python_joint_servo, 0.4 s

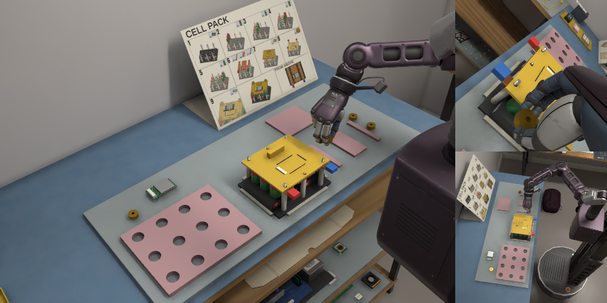R joints 91 54 -96 103 121 -63 -62, 439 -126 981, 1 0 -100, -20 98 0, 18, tips 13 24 104, 20 54 105, 5 54 105, -8 36 47, -18 35 43. Torso joints 677. Base. Camera -198 542 1708, 66 -39 -65, -54 -84 -4
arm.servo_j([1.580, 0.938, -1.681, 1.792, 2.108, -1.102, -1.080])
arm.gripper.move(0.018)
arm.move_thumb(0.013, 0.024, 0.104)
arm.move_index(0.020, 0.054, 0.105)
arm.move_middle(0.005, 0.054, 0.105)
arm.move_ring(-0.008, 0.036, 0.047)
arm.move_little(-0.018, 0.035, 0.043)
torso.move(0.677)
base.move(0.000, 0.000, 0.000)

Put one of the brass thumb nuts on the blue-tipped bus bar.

arm.servo_j([1.585, 0.849, -1.666, 1.889, 2.115, -1.127, -1.071])
arm.gripper.move(0.003)
arm.move_thumb(0.014, 0.033, 0.102)
arm.move_index(0.019, 0.049, 0.104)
arm.move_middle(0.005, 0.049, 0.103)
arm.move_little(-0.018, 0.034, 0.043)
